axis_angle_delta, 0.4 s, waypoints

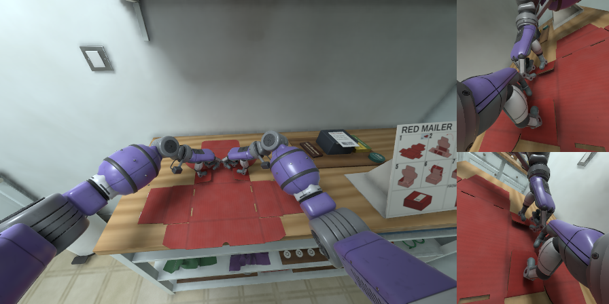R 601 -58 15, 8 16 -98, 42 89 18, 16, tips 17 24 107, 17 66 107, 6 43 74, -10 40 66. L 600 36 15, 7 -17 -98, -42 89 -18, 16, tips 17 -24 107, 17 -66 107, 6 -44 74, -10 -40 66. Base. Head -4 40. Camera 161 -6 489, 76 -5 -64, -7 -100 0

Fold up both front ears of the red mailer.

right position: -2.7 -3.3 6.7; rotation: -0.69 -0.28 0.66 0.6; gripper: 2.1; thumb: -0.1 -0.3 0.0; index: -0.1 0.5 0.1; middle: 0.0 0.0 0.1; ring: 0.0 0.0 0.0
left position: -2.7 3.3 6.7; rotation: 0.64 -0.09 -0.76 1.2; gripper: 2.1; thumb: 0.0 0.1 -0.1; index: -0.1 -0.5 0.1; middle: 0.0 0.0 0.0; ring: 0.0 0.0 0.0
base: 0.0 0.0 0.0
